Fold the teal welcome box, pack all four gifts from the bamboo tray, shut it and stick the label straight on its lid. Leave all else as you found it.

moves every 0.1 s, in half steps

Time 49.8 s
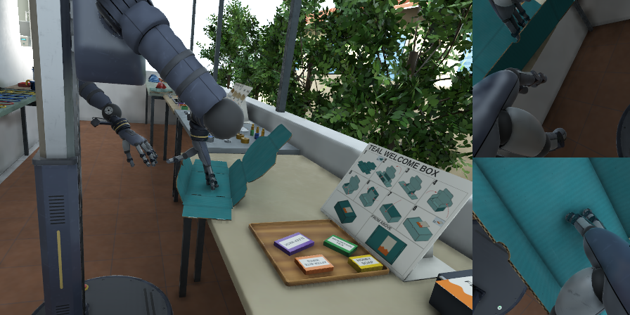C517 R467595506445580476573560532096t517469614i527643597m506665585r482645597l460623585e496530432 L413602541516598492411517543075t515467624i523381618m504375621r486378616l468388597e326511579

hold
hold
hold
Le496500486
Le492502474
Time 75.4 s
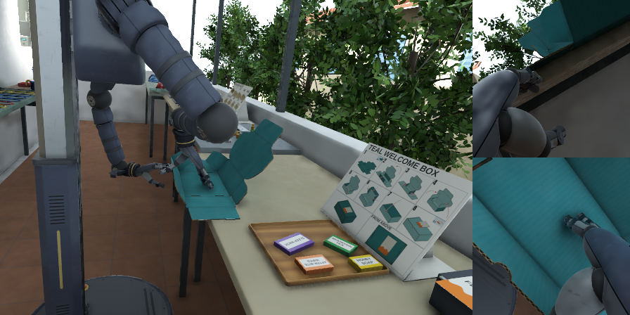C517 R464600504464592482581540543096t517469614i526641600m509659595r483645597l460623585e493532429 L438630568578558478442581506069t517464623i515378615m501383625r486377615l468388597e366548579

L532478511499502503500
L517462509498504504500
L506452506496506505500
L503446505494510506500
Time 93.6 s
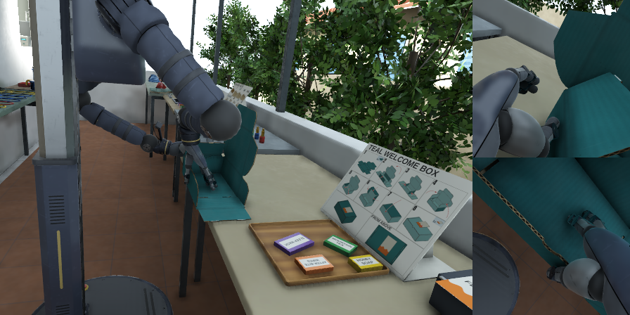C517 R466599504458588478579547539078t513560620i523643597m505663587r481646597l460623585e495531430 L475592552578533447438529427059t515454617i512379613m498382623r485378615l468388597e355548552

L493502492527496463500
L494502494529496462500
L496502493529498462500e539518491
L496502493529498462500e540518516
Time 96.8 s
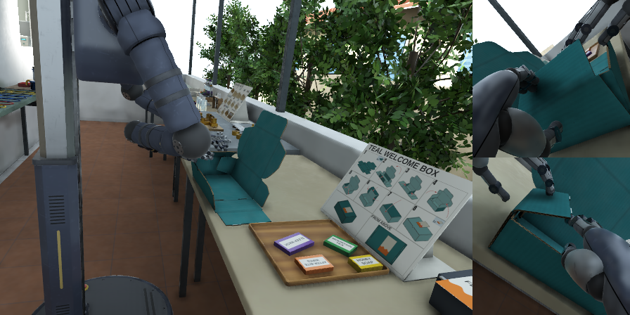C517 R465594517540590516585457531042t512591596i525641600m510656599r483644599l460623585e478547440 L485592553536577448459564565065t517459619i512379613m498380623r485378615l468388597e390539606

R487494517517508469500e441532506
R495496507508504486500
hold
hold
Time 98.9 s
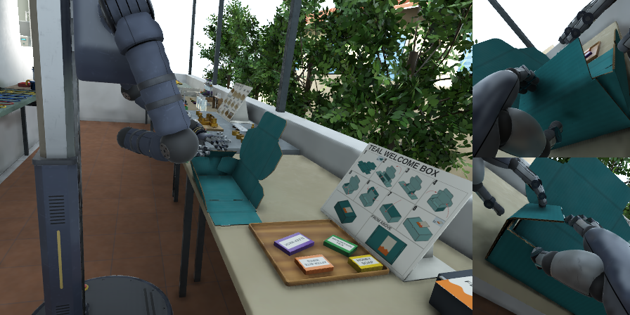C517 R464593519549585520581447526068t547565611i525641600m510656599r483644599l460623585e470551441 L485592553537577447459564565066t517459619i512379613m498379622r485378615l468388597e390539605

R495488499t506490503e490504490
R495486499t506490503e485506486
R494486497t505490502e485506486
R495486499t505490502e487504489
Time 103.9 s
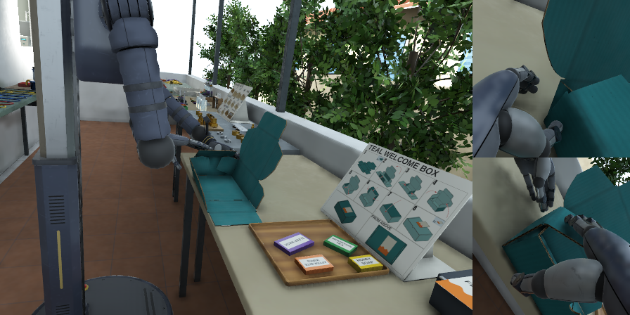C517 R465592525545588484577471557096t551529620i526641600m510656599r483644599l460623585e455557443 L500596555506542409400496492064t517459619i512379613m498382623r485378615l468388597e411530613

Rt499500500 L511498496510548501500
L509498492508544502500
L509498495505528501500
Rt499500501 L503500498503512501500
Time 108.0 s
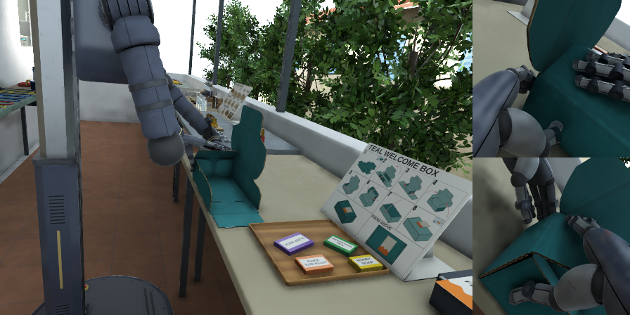C517 R480592528542590485580472553096t544514623i526641600m510656599r484647595l460623585e461554443 L492596550476545414405508531065t517459619i512378613m498380623r485378615l468388597e421529611

R512512481531520533500 L497500495
R512512484527518535500
R507508489516510523500
R506506494506504510500i498498502
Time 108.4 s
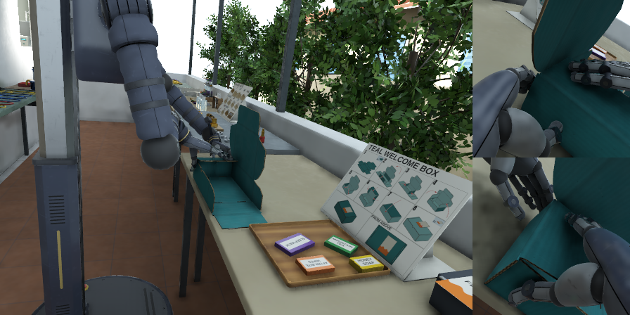C517 R480594525520598499590482540096t544513623i528643598m510656598r484647595l460623585e460554435 L491596549476546414405508531066t517459619i512378613m498379622r485378615l468388597e421529611

Rt500504500
hold
hold
R498504497t501505500e504500502
R495504496
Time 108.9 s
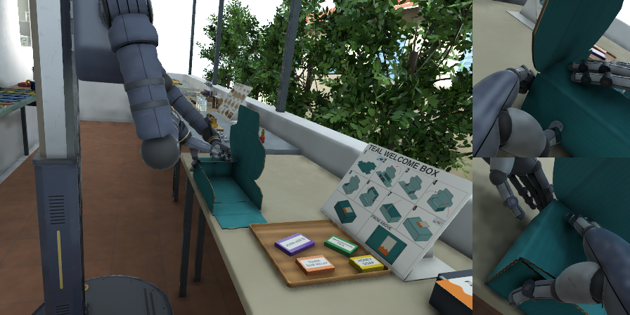C517 R480594525520598500590482540096t544513623i528643598m510656598r484647595l460623585e460554435 L491596549476545414405508531066t517459619i512378612m498379622r485378615l468388597e421529611

R495504496
L498500501
hold
hold
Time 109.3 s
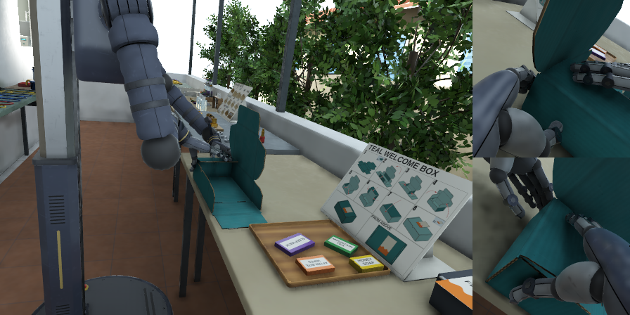C517 R480594525520598500590482539096t545515623i527643598m510656598r484647595l460623585e460554435 L491596549475545414405508531066t517459619i512378613m498379623r485378615l468388597e421529611

R492502498
R485502495
R481504495
R483504494t498498500
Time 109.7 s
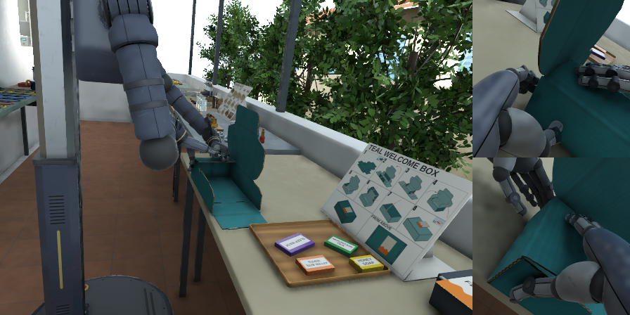C517 R477594524520598500590482539096t544516623i526643597m510656598r484647595l460623585e459554434 L491596549475545414405507531064t517459619i512379613m498382624r485378615l468388597e421529611

R488502495 Lm500501500
Rt497497500
Rt494496501
Rt494496501
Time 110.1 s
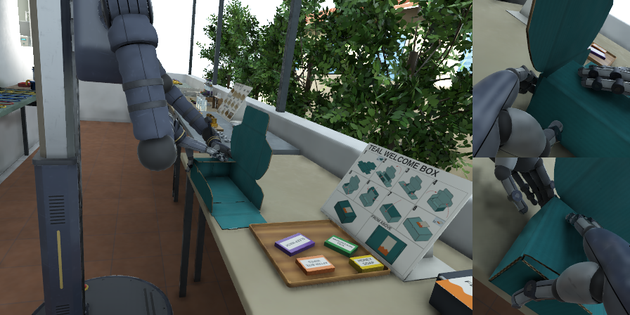C517 R476594524520598500590482539096t539512623i526643597m510656598r484647595l460623585e458555434 L491596550475545414405507531063t517459619i512379613m498382623r485378615l468388597e421529611

hold
L499500494498496501500
L498500489496492500500
L495500487496492500500
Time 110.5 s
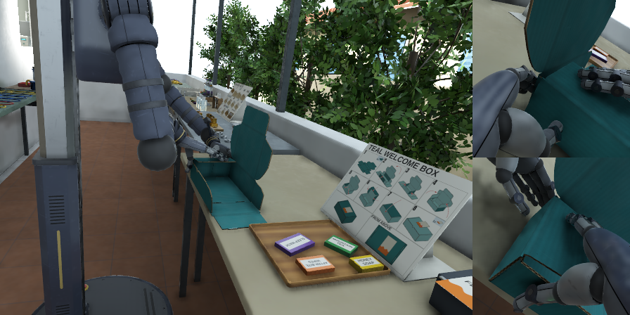C517 R476594524520598500590482539096t537510624i526643597m510656598r484647595l460623585e458555434 L491596548478544413404508528064t517459619i512379613m498382623r485378615l468388597e419529611

R497504499499502503500 L495500487494492501500
R497506495506506515500t499500500 L496500486494492501500
R498510492513510527500t497499500 L495500487496492500500
R498512489516510535500 L497500490
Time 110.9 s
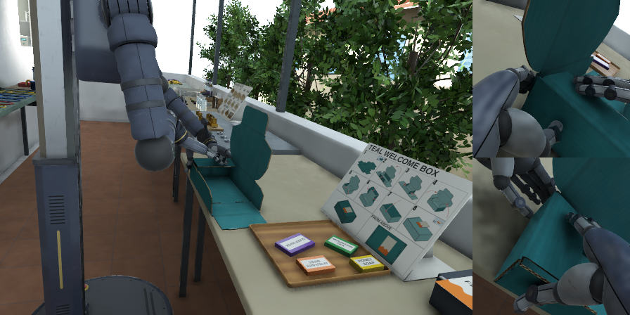C517 R475595523508600505594490534096t535509624i527643597m510656598r484647595l460623585e457555432 L490596546483541410403508522064t517459619i512379613m498381623r485378615l468388597e416531610

R499512491514508536500t498499500e507492473 L499500494498498501500
R499508494510504525500t498499500
Rt497498500
Rt497497500
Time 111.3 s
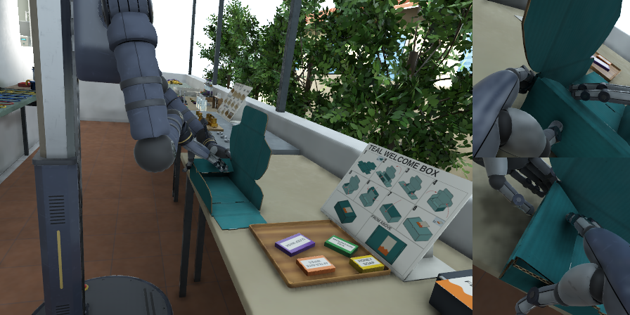C517 R474596522495599511595501532096t532507624i527644597m510656598r484647595l460623585e458553428 L490596545484540410403508521064t517459619i512379613m498381623r485378615l468388597e416531610

R500504500t498496500
Rt498496500
Rt499497500
hold
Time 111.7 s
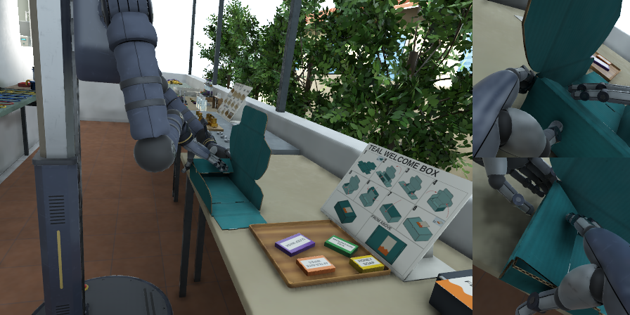C517 R475597522495599511595501532096t530503624i527643597m510656598r484647595l460623585e458553428 L490596545484540410403508521064t517459619i512379613m498381623r485378615l468388597e416531610

R500504500501498509500 L497500499
R501508502506496522500
R502510503511492531500 L496500498
R500510504514486531500 L495500496
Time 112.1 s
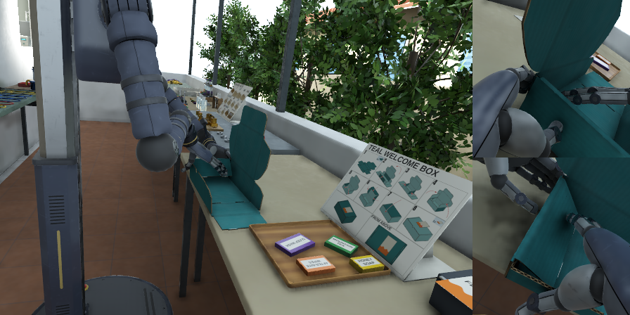C517 R474598523483597515593511535096t530502623i526643597m510656598r484647595l460623585e460552425 L490596545484540410403508521065t517459619i512379613m498381623r485378615l468388597e415531610

R497508506515480530500t500499500
R493508508516476528500 L496500498
R494506506512480521500t499500500
R498504504506490510500i502497503
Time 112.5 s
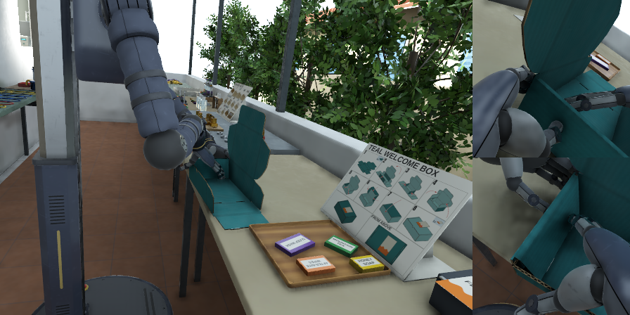C517 R473598524463591521584522549096t530500623i523643597m510656598r484647595l460623585e465549421 L489596545484540410403508521065t517459619i512378613m498381623r485378615l468388597e415531610

Lt501499499
Ri503498503
Lt501499499
R498504504502494503500 L501500497t501499499
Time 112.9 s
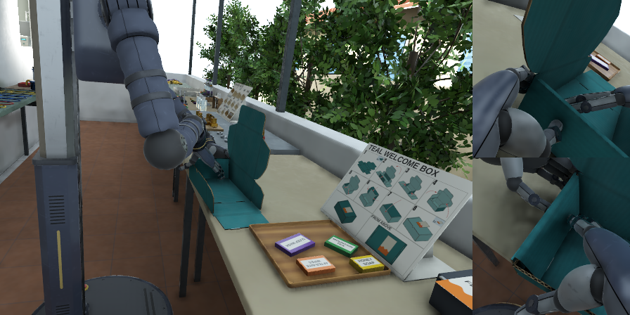C517 R473598525462590522584523550096t530499623i524643597m510656598r484647595l460623585e466548420 L489596545484540410403508521064t517458618i512378613m498381623r485378615l468388597e415531610

R497506506506486503500
R496508509508480502500 L501500495t501499499
R495510512509478504500
R494510513507480505500t499501500i508498503
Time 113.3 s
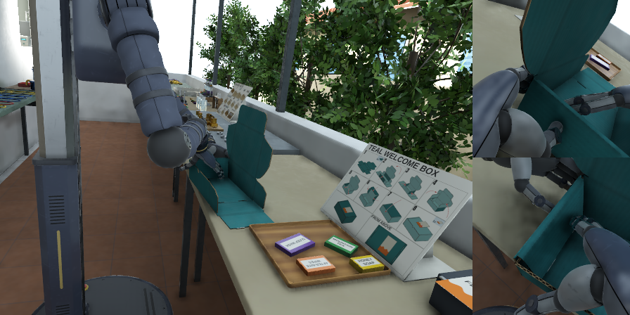C517 R473599525459588523578521559096t530499623i518643597m508656598r484647595l460623585e468547419 L489596545484540410402508521066t517461618i512378613m498381623r485378615l468388597e415531611

Rt499502501i508498503 Lt502496499
Lm501501501
hold
R493510508
R493508508
R493504508
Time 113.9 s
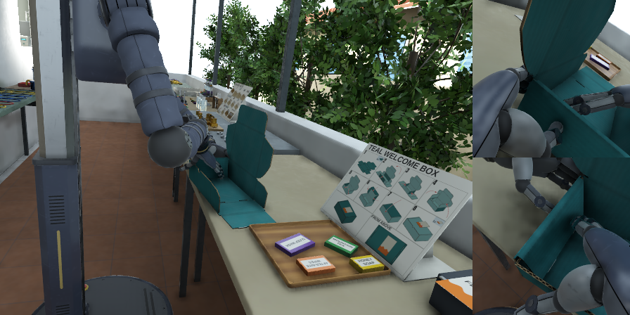C517 R473599526459588524577520560096t530499623i517643597m507656598r484647595l460623585e468546419 L489596546484540410403508521067t517461618i512378613m498380623r485378615l468388597e415531611

R493500508
R493496508
R492492509
R492490509
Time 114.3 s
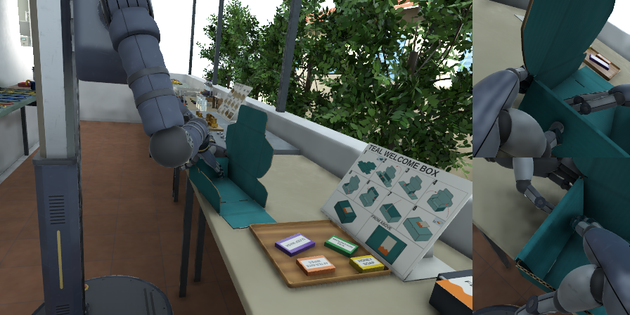C517 R473598526458588523577522560096t529499623i517643597m507656598r484647595l460623585e469546419 L489596545483540410403507521067t518462619i512379613m498380623r485378615l468388597e415531611

R492488509
Rt502499500
Rt501497499 Lt501493498
Rt500496499
R493496508
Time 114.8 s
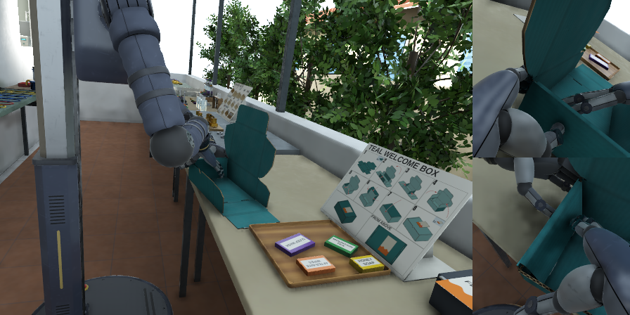C517 R473597526457588523577522560096t530497623i516642599m508656598r484647595l460623585e469546419 L489596545483540410403507521068t518463619i512379613m498380623r485378615l468388597e415531611

R494498506502492499500
R497502499497492499500e518492503
R500504493495488499500
R505506488492484498500
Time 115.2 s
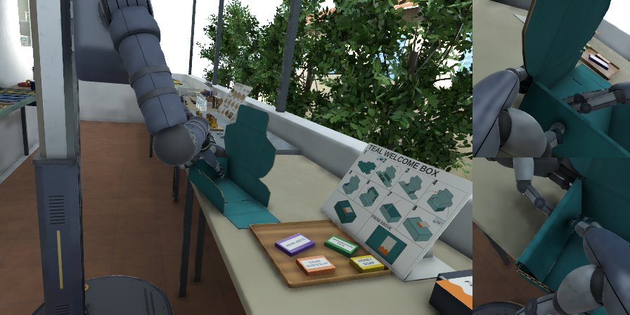C517 R473598524458588520576523561096t530496623i519643598m509656598r484647595l460623585e471545419 L489596545483540410403508521068t518462619i512379613m498380623r485378615l468388597e415531611

R505506481492476498500
R506504474489464497500
R506502471489456497500
R508500470489454497500t499497499
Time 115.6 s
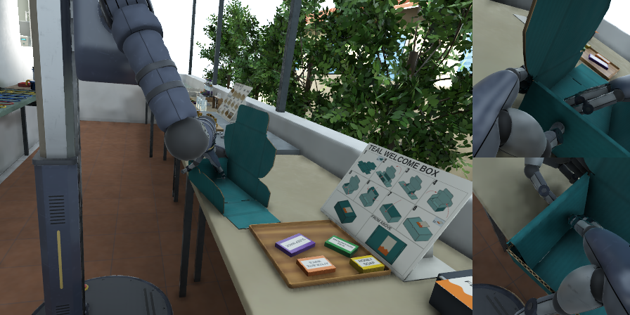C517 R475598519458590507566525571096t530496622i522644596m510656598r484647595l460623585e479540417 L489596545483540410403508521068t518462619i512379613m498380623r485378615l468388597e415531610

R506500474488454495500t499495498
R505498476488452495500t499495498
R503496477488452495500
R501496478488454495500
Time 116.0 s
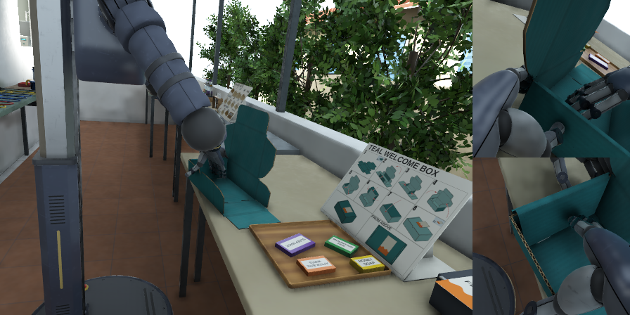C517 R478598512463592485539530587096t529491621i521643598m508656598r484647595l460623585e487534418 L489596545483540410403508521068t518462619i512379613m498380623r485378615l468388597e415531610

R500498484491462496500t500499500i505500501m503499501
Ri503501499m505498502
R493500500498490501500m506498502
Ri501502497m507498502
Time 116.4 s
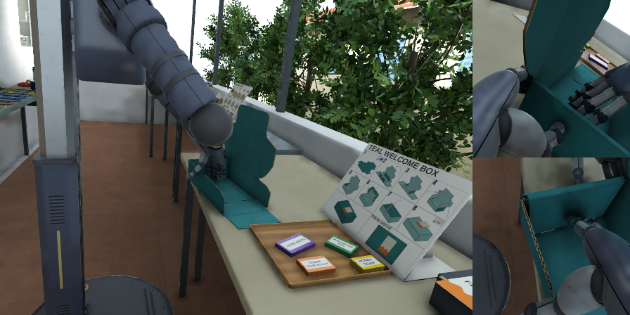C517 R479597509468592477527532591096t529490621i522642599m506655599r484647595l460623585e490532419 L489596545483540410403508521068t518462619i512379613m498380623r485378615l468388597e415531610

hold
Ri500502498 L501500497500488500500
Ri503500500m503500499 L496500498502470499500
Ri503500500m503501499 L493500500503456498500
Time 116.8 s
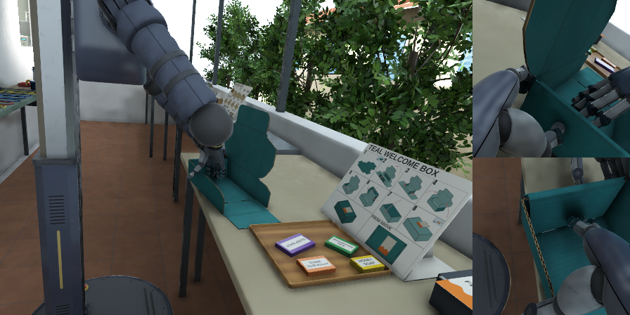C517 R479597509468592477527532591096t529490621i523642599m506655600r484647595l460623585e490532419 L489596545489540409402508516068t518462620i512379613m498381623r485378615l468388597e410532611

L490498499503450498500
Ri503501499 L489500497502450496500
Ri503502498m505500500 L488500495501450495500
Ri502502498 L490500494500450493500
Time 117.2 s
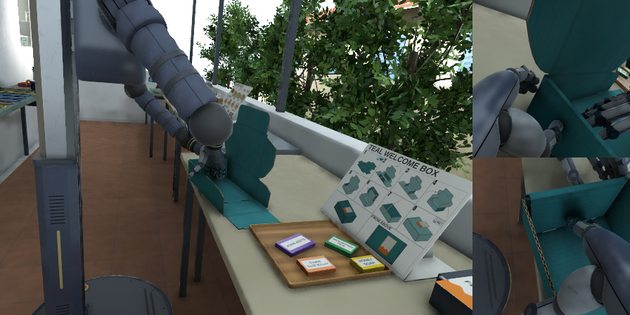C517 R478597509468592477527532591096t529490621i523641601m506656599r484647595l460623585e490532419 L487596545521542412402510482065t518459618i512379613m498381623r485378615l468388597e389538606

Rm505499501 L489500493500450493500
L487500494505456485500
L487500494515468475500
L488498495525480467500
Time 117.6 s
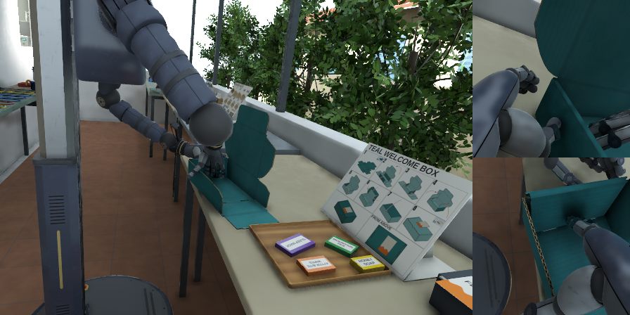C517 R478597509468592476526532591096t529490621i524641600m507655600r484647595l460623585e490532419 L486596545554542427416523451060t517455617i512379613m498381623r485378615l468388597e370548582

Rm503500499 L490498494530486464500
L492500493531490461500
L491500492531492461500e499516418
L492500493531494461500e508514430
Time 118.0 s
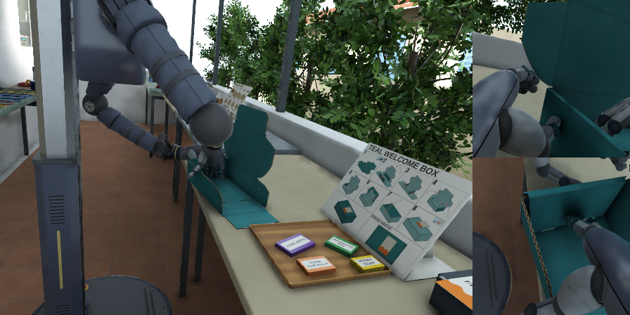C517 R478597509468592476526532591096t529490621i525642600m508654600r484647595l460623585e490532419 L484595545570539441430555454059t517454616i512379613m498381623r485378615l468388597e366552564

R499500503m501501499 L493500492531494461500
L496500493531494461500
L496500493531496461500
Rm501502498 L496500493532498463500
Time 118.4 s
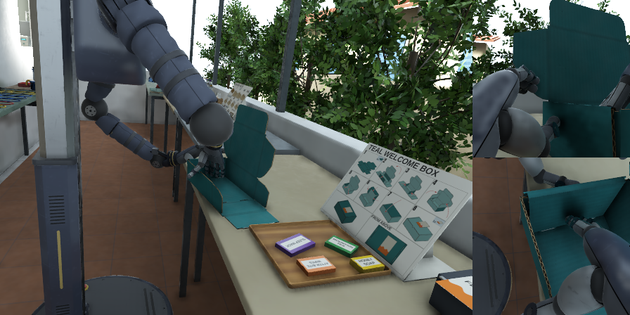C517 R478597509468592476525533591096t529490621i525642600m509654600r484647595l460623585e490532419 L483595544582530452451581467059t517454616i512379613m498381623r485378615l468388597e371555555

Ri501500500 L498500492533502465500
L499500494535510473500
Rm501502497 L501500495537522483500
L504500495537530492500
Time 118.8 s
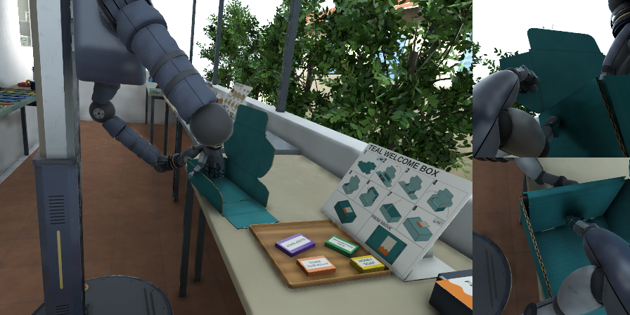C517 R478597509468592476525532591096t529490621i525641600m508654600r484647595l460623585e490532419 L483594544585525453468594492058t516453616i512379613m498381623r485378615l468388597e377556558

L504498495537532497500
L503498494538532499500
L504500491538532499500
L505500493538532506500
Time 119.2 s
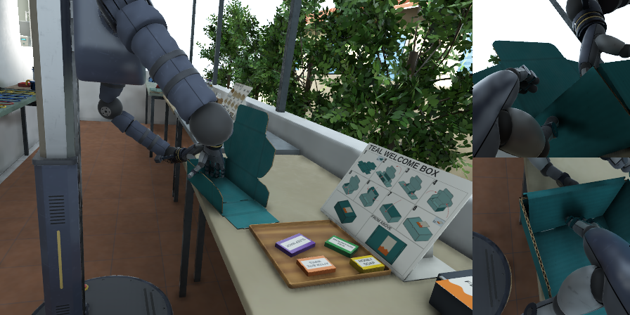C517 R478597509468592476526532591096t529490621i524641600m508654600r484647595l460623585e490532419 L483594543573538444472592526058t516453616i512379613m498381623r485378615l468388597e379555572

L507500492537528516500
L506500490536524523500
L507500489536524526500
L507500489536524526500
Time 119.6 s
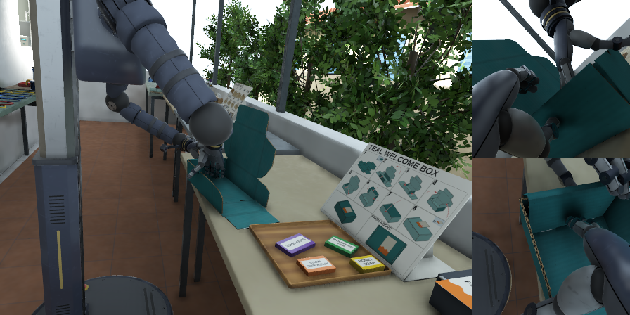C517 R478597509468592476526532591096t529490621i524641601m508654600r484647595l460623585e490532419 L483595542555563445467577555060t516455616i512379613m498381623r485378615l468388597e381549589

L507500489536522526500e540464574
L506502490528516521500
L503500494513508511500
Rm501503496
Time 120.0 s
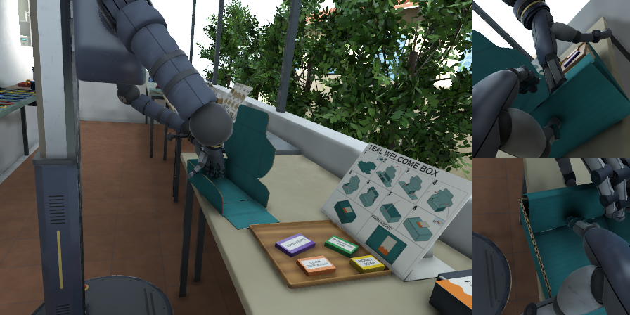C517 R478597509468592476526532591096t529490621i524641601m508654600r484647595l460623585e490532419 L483595542539579453465560572061t517456617i512379613m498381623r485378615l468388597e388543600

hold
hold
Rm502502497 L500504493510500506500
L499504491519500510500
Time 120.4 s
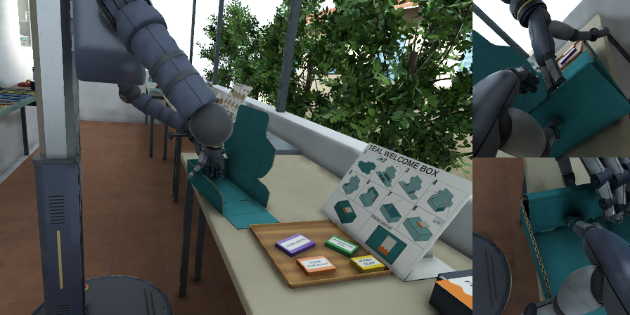C517 R478597509468592476526532591096t529490621i524641601m507654600r484647595l460623585e490532419 L483595541537582457463555575062t517456617i512379613m498381623r485378615l468388597e388542602

Rm502502498 L499502494514500508500
hold
hold
hold
Li509505505m506512503r502515506l504507505
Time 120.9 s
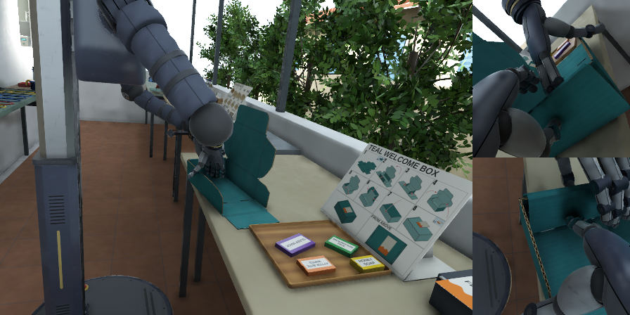C517 R478597509468592476526532591096t529490621i524641601m508655600r484647595l460623585e490532419 L483596541535585461462551577062t517457617i512379613m498381623r485378615l468388597e390539605

Li509513507m505516504l501507505
Li508514507m504516504r501515505l501508505
Rm502501498 Li505515506m501516502r500515504l501508505
Li504515505m501516501r500515503l502507504
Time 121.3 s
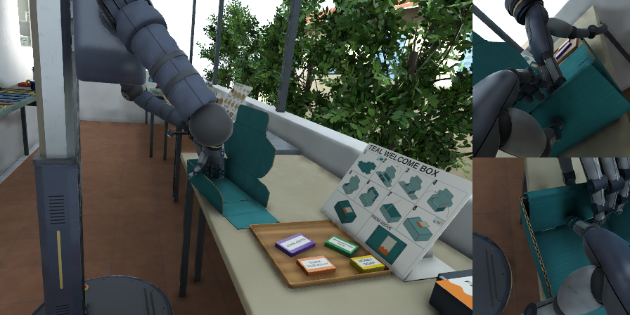C517 R478598509468592476526533591096t529490621i524641600m508655600r484647595l460623585e490532419 L483595541536585460462552577047t518458618i519390620m504401628r487398623l470398604e390540605

Rm502501499 Li502515504m500514500r501511501l501505503
Li501515503m500510499r501507500l502507503
Li500513502m500506498r500505499l501505502
Rm502502497 Li500512502m500504498r500505499
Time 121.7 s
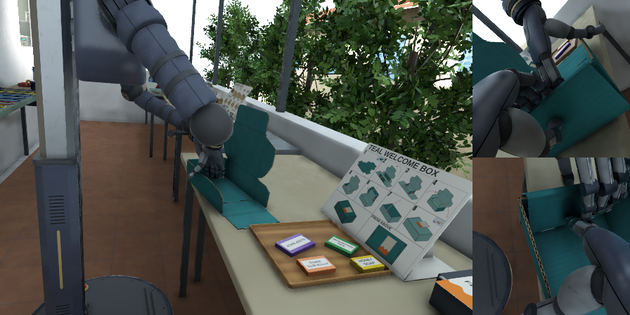C517 R478598509468592476526533591096t529490621i524640601m508654601r484647595l460623585e490532419 L483596541535585461462551577029t518457618i522409624m504417627r487411624l472406608e390540605

Li499510501m500503498r500504499
Lr500504498
Li500503500
R498498501
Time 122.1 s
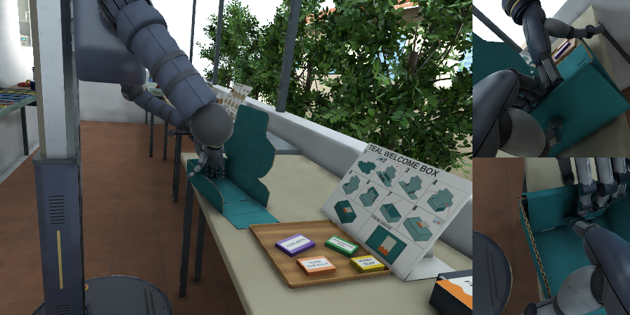C517 R478598509468592476526533591096t529490621i524640601m508654601r484647595l460623585e490532419 L483596541535585461462551577023t518457618i521419625m504420625r487417621l472407608e390539605

R504498491
R510498478502496499500 L501502495503500501500
R516496468502496499500m502501499 L501504495513500506500
R517494462503498498500m501500500 L501506495524500514500
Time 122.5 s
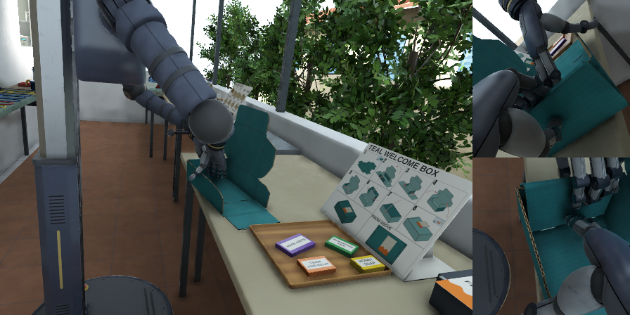C517 R481597504469592476524532592096t529490621i526641600m510656598r484647595l460623585e490530415 L483596541532588466461545580022t518456617i521419625m504420625r487417621l472407608e392538606

R518488455507504496500 L502508496530500515500
R518478451512512493500 L502508496531500517500i500502500
R518464451517516490500 L502508496531500517500i499503500
R518454455520518486500 L501508497530500515500i499504500m500502500
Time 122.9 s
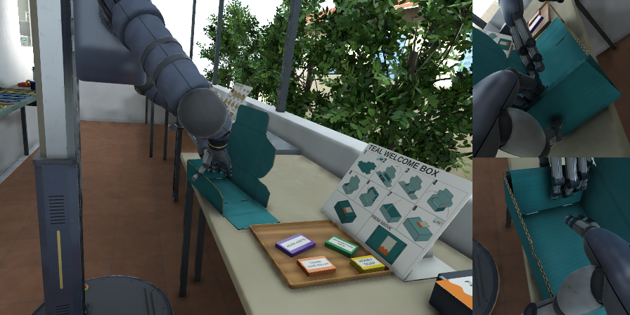C517 R485591494474596488534521592096t529490621i526641600m510656599r484647595l460623585e486523401 L483598541521597487457521588023t519456617i521419625m504419625r487417621l472407608e401533612

R517444462519520485500 L500508500i499505500
R517440469516520488500 L501504502506498503500i500505500m500503501
R511460482509512492500 Li501504500
hold
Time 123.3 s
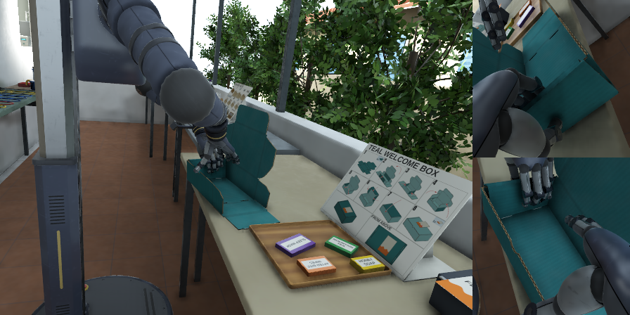C517 R488581489481598500545508589096t529490621i526641600m510656599r484647595l460623585e480515389 L483599541519598492456515588020t519456617i521422626m504422626r487417621l472407608e403533611

hold
hold
Lt497513506i500503500m500503499r500504500l500507501
Lt498501503i499511499m500507498r500512500l500516501
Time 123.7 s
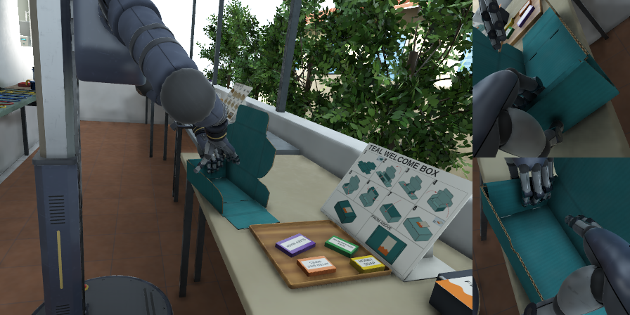C517 R488581489481598500545509589096t529490621i526641600m510656599r484647595l460623585e480515389 L483599541519598492456515588024t517462621i521423626m504423626r487419621l472412609e403533611

Lt500486495i499517496m500510497l500517501
Lt502476489i499517496m500509498
Lt502476489i500516496m500508498l500505500
Lr500503500l500504500
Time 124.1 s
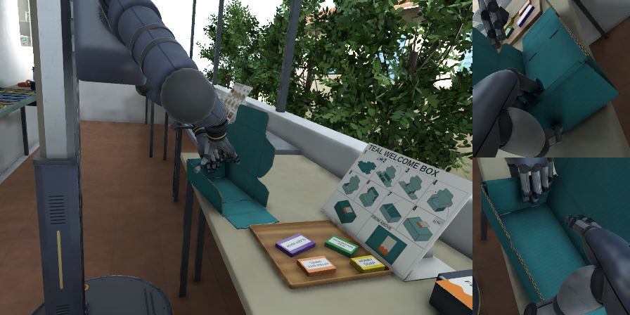C517 R488581489481598500545509589096t529490621i526641600m510656599r484647595l460623585e480515389 L483599541519598492456515588015t517459621i521429625m504429624r487428621l472427609e403533611

Li500517496m501509498r500504500
Lt503477489i500518496m501510498r500504499l500503500
Lt503477488i500518495r501504499l500503500
hold
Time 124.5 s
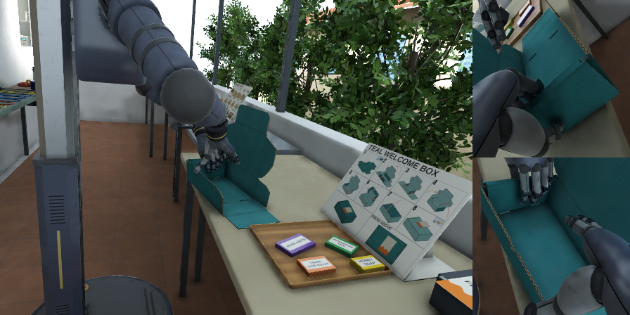C517 R488581489481598500545509589096t529490621i526641600m510656599r484647595l460623585e480515389 L483599541519598492456515588012t517458621i521431625m505431625r487431621l472430609e403533611

Lt502476487i499517495m500509497l500502500
hold
hold
hold
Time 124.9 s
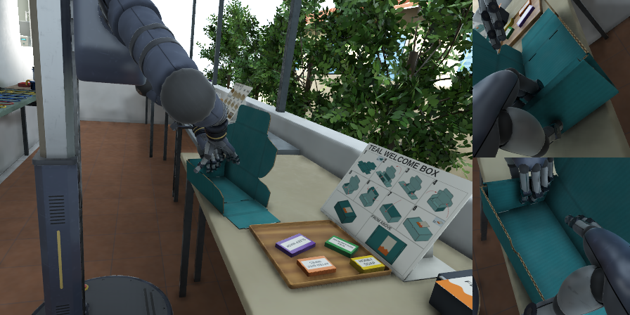C517 R488581489481598500545509589096t529490621i526641600m510656599r484647595l460623585e480515389 L483599541519598492456515588010t517457621i521432625m504432624r488432621l472432609e403533611

hold
Lt502476488m500508498r500503500l501501500
hold
hold
